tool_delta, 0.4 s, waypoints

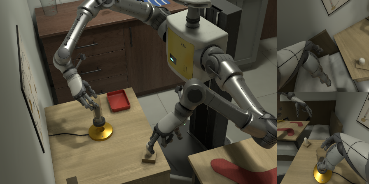R -244 1021 1160, 56 82 4, 6 0 -100, 54, tips 13 17 134, 25 87 135, 7 87 135, -11 43 71. L 53 976 860, 0 100 0, 86 0 50, 104, tips 9 10 133, 26 -112 135, 6 -113 135, -11 -44 72. Base. Camera 1228, -3 64 76, 100 5 0

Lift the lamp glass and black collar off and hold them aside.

R506500491497487504480t502510500i500487500m500487500r500501500 L500499500500500500500t500500500i500500500r500500500 B500500500
